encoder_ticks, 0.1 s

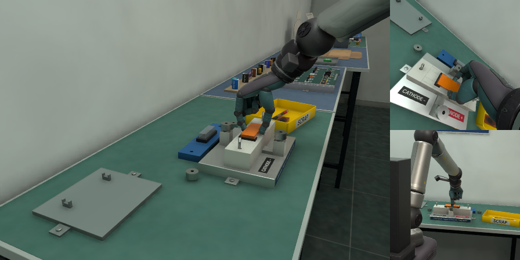R joints 9 22 -1 101 32 25 -46, 586 -32 78, 0 1 -100, 98 19 0, 17, tips 15 22 124, 15 64 125, 6 45 62, -10 43 56, -22 42 51. Torso joints 556. Camera 269 613 346, 56 -75 -36, -80 -60 0
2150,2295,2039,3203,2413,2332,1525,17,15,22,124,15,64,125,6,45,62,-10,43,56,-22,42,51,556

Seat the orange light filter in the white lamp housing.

2159,2297,2043,3203,2417,2334,1515,2,15,35,121,16,58,123,6,45,63,-10,44,56,-21,41,51,555
